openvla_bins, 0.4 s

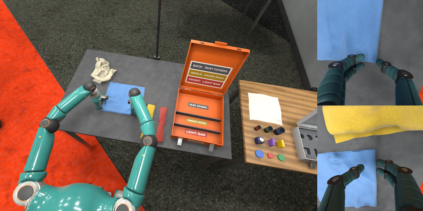R -169 38 1174, -11 46 88, -16 87 -47, 27, tips 0 -22 146, 12 21 146, -12 21 147. L -410 -3 1185, 2 47 88, -15 87 -46, 26, tips 0 22 145, 12 -21 146, -12 -21 146. Base. Camera 1124, 5 -46 -89

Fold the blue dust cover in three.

128 128 153 126 136 125 54 128 128 128 128 128 128 128 128 128 134 134 150 129 120 134 53 128 128 128 128 128 128 128 128 128 128 128 128
